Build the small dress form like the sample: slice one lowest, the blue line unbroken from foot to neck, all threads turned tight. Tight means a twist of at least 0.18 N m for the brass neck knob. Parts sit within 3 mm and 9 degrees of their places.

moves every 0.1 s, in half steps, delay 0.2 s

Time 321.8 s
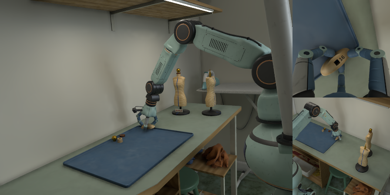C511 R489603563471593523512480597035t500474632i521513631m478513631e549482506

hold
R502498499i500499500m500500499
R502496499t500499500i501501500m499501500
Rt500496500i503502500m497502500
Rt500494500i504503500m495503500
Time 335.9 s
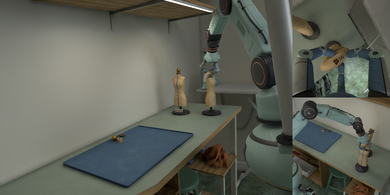C511 R601539617503591542598504483034t500473633i519511631m477513633e599454509

R499516498m503497498
R500512500t500502499m501498500
Rt500501499m499499501
R501506502t500499500i501501500m497501503
R501506502t500497500i503502500m494501503
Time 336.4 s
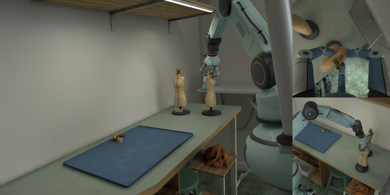C511 R601544617503591542598504483033t500473633i519511631m480513630e598455511

Rt500495500i505503500m492503503
Rt500492503i509505504m487505507
Rt500495503m485506509
Ri506503504m484506510
Rt500500501m490503505
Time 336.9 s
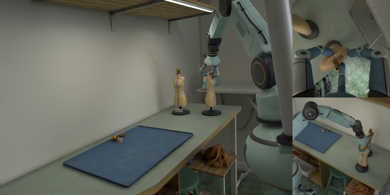C511 R601544617503591542598504483041t500468633i524514632m478514630e599455511

hold
Rm492502503
hold
hold
hold
